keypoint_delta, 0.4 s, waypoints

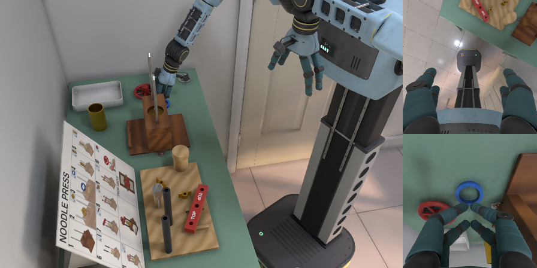R -166 1029 1251, -37 93 -6, 17 0 -99, 2, tips 19 -10 130, 19 8 129, -19 8 130, -19 -8 130. L 245 611 828, 0 100 0, -60 0 80, 112, tips 19 66 131, 19 -66 131, -19 -66 131, -19 66 131. Base. Camera 1083, 1 71 71, 100 -1 0

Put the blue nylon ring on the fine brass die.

R499504500499500505500500496t500499501i500503502m500503501r500497501 L501500501 B500500500
